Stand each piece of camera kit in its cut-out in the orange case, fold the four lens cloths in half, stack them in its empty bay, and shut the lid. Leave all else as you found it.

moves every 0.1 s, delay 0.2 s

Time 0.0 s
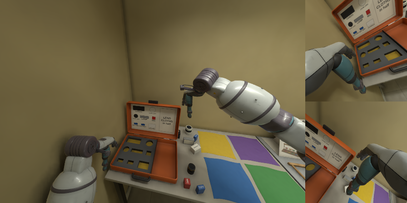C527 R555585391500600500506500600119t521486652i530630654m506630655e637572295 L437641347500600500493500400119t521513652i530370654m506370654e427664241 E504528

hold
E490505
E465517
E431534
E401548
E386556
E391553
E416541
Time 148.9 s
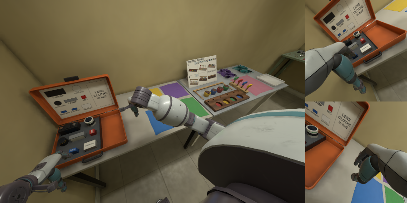C545 R470634360500600500457500590034t521531653i529585655m506585654e584630323 L396646278500600500539500408119t521514652i530370654m506370654e435654165 E468545

B500461509
B500459510
B500458510
B500458510
B500458510
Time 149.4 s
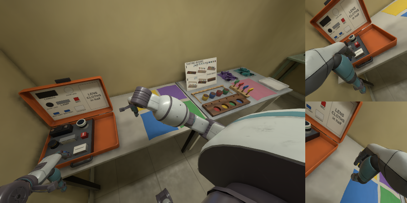C545 R470634360500600500457500590034t521531653i529585655m506585654e586630324 L396646278500600500539500408119t521514652i530370654m506370654e437654166 E468545

B499458510
B499458510
B499458510
B500458510
B500459510
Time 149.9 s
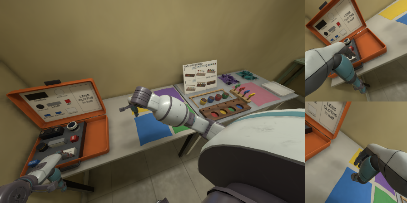C545 R470634360500600500457500590034t521531653i529585655m506585654e586630324 L396646278500600500539500408119t521514652i530370654m506370654e436654166 E468545

B500461510
B500463509
B500464508
B499466508
B499468508
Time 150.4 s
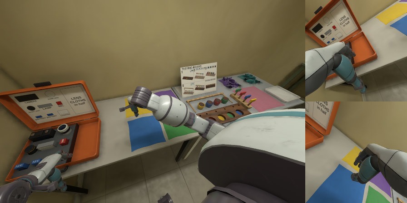C545 R470634360500600500457500590034t521531653i529585655m506585654e585630324 L396646278500600500539500408119t521514652i530370654m506370654e436654165 E468545

B500470507
B500472507
B500475506
B499478505
B500481504
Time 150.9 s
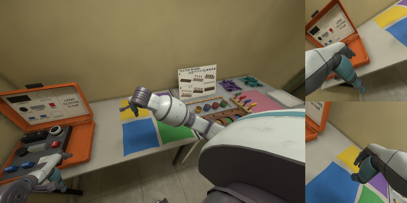C545 R470634360500600500457500590034t521531653i529585655m506585654e585630323 L396646278500600500539500408119t521514652i530370654m506370654e435654165 E468545

B500484504
B500487504
B499490503
B500493501
hold
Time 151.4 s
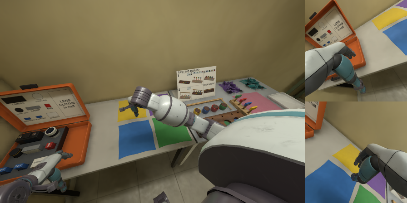C545 R470634360500600500457500590034t521531653i529585655m506585654e584630322 L396646277500600500539500408119t521514652i530370654m506370654e434654164 E468545

hold
hold
hold
hold
hold
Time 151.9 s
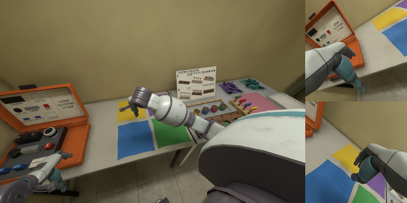C545 R470634360500600500457500590034t521531653i529585655m506585654e584630323 L396646278500600500539500408119t521514652i530370654m506370654e435654165 E468545

E505500
E525500
E555500
E584500
E597500
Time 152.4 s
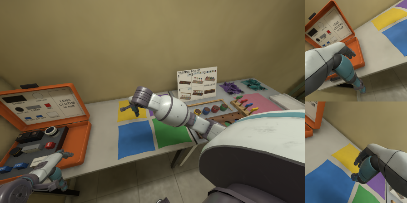C545 R480634362500600500464500593034t521531653i529585655m506585654e591630316 L400646285500600500532500405119t521514652i530370654m506370654e430654170 E472545

E587500
E557500
hold
hold
hold
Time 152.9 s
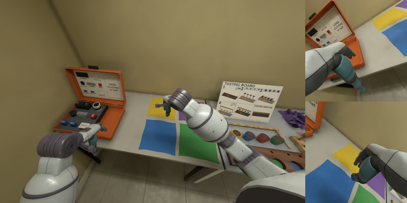C545 R529634360500600500501500600034t521531653i529585655m506585654e616630277 L427646318500600500495500400119t521514652i530370654m506370654e412654200 E494545

hold
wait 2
R501501497t500498500i500502500m500502500 L505500503500501500500t500498501i500502501m500502500
R502503494t500496500i500504500m500504500 L511499507500502500500t500495501i500505501m500506500
R503505491 L519499513500503500500t500492501i500508501m500509500
R504506488 L524499516500504500500t500490501i500510500m500510500
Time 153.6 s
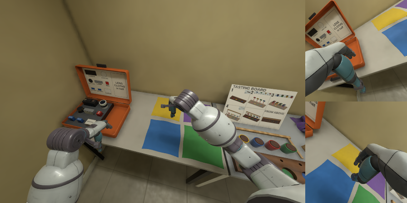C545 R532634359500600500503500600035t521530653i530586655m506586654e618630273 L430646321500600500492500400119t521512652i530372654m506371654e412654203 E495545

R505508485501499500500 L529499519500506500500t500489500i500510500m500511500
R505509483 L532498520500506500500t500489500i500510500m500511500
R505509483 L534498521500506500500t500489500i500510500m500511500
R505508483 L535499520500505500500t500490500i500511500m500511500
R505509483 L536500517500505500500t500489500i500511500m500511500e518504525
